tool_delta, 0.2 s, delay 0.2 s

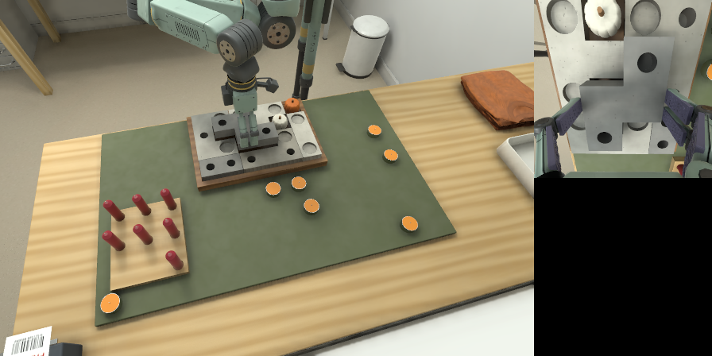R -44 610 538, 0 100 0, 25 0 -97, 107. Base. Camera 701, 2 85 53, 100 -3 0

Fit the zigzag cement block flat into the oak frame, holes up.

R499501501500500500488 B500500500
